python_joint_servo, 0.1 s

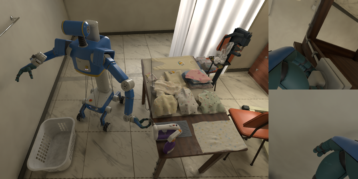R joints 35 61 -10 143 27 -97 140, 547 -228 1024, 80 47 -37, 47 -88 -10, 96, tips 15 -12 123, 21 106 124, 4 106 125. L joints 29 68 -94 62 -9 -98 51, 338 768 676, -42 82 40, -89 -46 1, 29, tips 12 -24 124, 17 -68 125, 2 -69 125. Torso joints 439. Base. Camera 1040 904 1837, -64 -25 -73, -37 93 0
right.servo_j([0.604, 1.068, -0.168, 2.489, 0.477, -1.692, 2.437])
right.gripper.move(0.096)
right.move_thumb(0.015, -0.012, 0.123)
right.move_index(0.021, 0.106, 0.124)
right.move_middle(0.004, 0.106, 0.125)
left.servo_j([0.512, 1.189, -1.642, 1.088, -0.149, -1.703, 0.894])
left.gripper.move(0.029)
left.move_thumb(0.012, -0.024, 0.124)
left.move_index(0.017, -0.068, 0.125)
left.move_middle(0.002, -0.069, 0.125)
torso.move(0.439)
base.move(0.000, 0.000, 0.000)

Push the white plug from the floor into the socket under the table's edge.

right.servo_j([0.609, 1.067, -0.172, 2.491, 0.476, -1.697, 2.438])
left.servo_j([0.500, 1.194, -1.634, 1.064, -0.141, -1.670, 0.907])
left.gripper.move(0.014)
left.move_thumb(0.020, -0.068, 0.104)
left.move_index(0.020, -0.039, 0.114)
left.move_middle(0.005, -0.053, 0.119)
base.move(0.000, -0.001, -0.001)
